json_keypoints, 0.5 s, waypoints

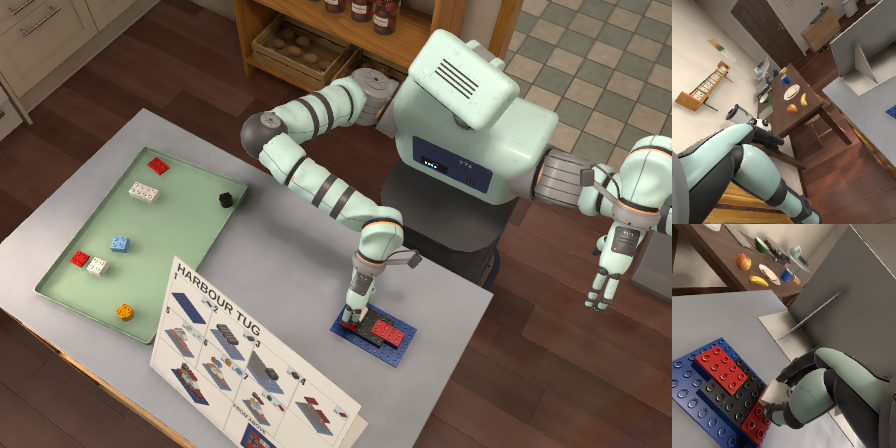R 518 -12 73, -1 -1 -100, 100 1 -1, 27, tips 13 19 104, 17 58 105, 3 59 105. L 370 331 335, 0 0 -100, -97 -26 0, 81, tips 13 10 103, 18 -89 104, 3 -90 105. Base. Camera 945 186 1199, -44 -26 -86, -52 86 0
{"right": {"points": [518.3, -11.2, 193.4, 494.2, -12.4, 73.6, 541.0, -11.7, 73.3], "thumb": [12.9, 19.1, 104.3], "index": [17.2, 58.4, 105.4], "middle": [3.1, 58.7, 105.3]}, "left": {"points": [370.1, 331.0, 455.3, 321.3, 317.9, 335.4, 418.4, 343.9, 335.2], "thumb": [12.8, 10.3, 103.3], "index": [17.8, -89.0, 104.3], "middle": [3.5, -89.5, 105.2]}, "base": [0.0, 0.0, 0.000]}

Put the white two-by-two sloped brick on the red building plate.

{"right": {"points": [509.3, 43.9, 178.7, 493.2, 43.1, 58.7, 525.4, 43.8, 58.7], "thumb": [13.9, 32.0, 101.6], "index": [16.9, 49.4, 103.3], "middle": [3.3, 54.0, 104.1]}, "left": {"points": [370.0, 331.0, 455.3, 321.2, 317.8, 335.4, 418.4, 343.8, 335.2], "thumb": [12.7, 10.3, 103.3]}, "base": [0.1, 0.2, 0.000]}
